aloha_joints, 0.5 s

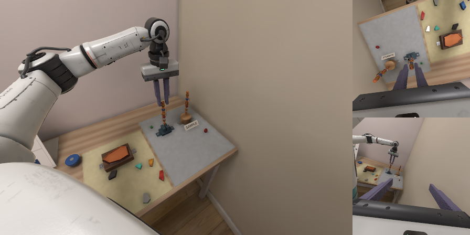R joints -5 70 82 120 -49 95 -17, 279 -335 488, 67 66 -34, 74 -62 26, 128. L joints 92 48 -78 84 -90 103 -93, 521 301 194, 0 0 -100, -78 63 0, 22. Torso joints 349. Base. Head 28 43. Camera 144 39 522, 65 34 -68, 46 -89 0
[1.608, 0.831, -1.369, 1.458, -1.573, 1.800, -1.619, 0.17, -0.086, 1.223, 1.439, 2.099, -0.860, 1.649, -0.293, 1.00, 0.349, 0.000, 0.000, 0.000, 0.482, 0.744]

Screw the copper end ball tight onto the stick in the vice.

[1.648, 0.837, -1.411, 1.461, -1.545, 1.785, -0.595, 0.17, -0.084, 1.244, 1.440, 2.085, -0.856, 1.647, -0.286, 1.00, 0.343, 0.000, 0.000, 0.000, 0.481, 0.743]
